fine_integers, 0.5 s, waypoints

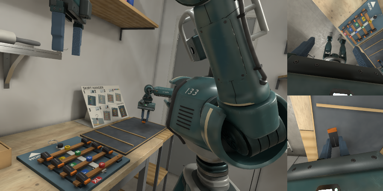R 172 -534 101, 0 -1 -100, 96 -29 1, 21. L 467 112 455, 0 0 -100, 0 -100 0, 110. Base. Camera 317 542 425, -11 -98 -15, -99 9 13
17248,-53449,10099,25177,18633,-29,2098,46740,11232,45467,31412,20,10,11000,0,0,0

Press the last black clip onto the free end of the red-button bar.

25994,-37189,10060,19225,24807,72,1198,46747,11243,45434,31410,23,8,11000,-1,1,0
